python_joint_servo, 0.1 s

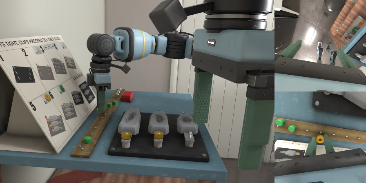R joints 131 44 -95 72 94 -91 20, 632 -340 36, 1 0 -100, -14 99 0, 23. L joints 146 43 -86 103 109 -104 63, 493 207 182, 0 0 -100, 0 -100 0, 110. Torso joints 278. Base. Camera 640 464 303, -16 -95 -25, -99 15 3
right.servo_j([2.290, 0.759, -1.657, 1.259, 1.644, -1.580, 0.354])
right.gripper.move(0.023)
left.servo_j([2.540, 0.751, -1.500, 1.795, 1.904, -1.813, 1.096])
left.gripper.move(0.110)
torso.move(0.278)
base.move(0.000, 0.000, 0.000)

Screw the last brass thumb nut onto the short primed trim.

right.servo_j([2.340, 0.767, -1.635, 1.323, 1.666, -1.637, 0.117])
right.gripper.move(0.000)
